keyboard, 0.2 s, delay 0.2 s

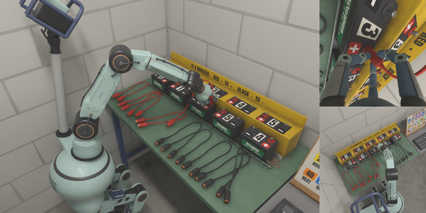R 238 813 1110, 48 77 42, 64 -63 44, 20, tips 0 -13 143, 18 10 145, -17 11 145. Base. Camera 949, -3 61 80, 100 5 0

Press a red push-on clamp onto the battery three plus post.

> a1 r9 z5 thumb 0 -1 0
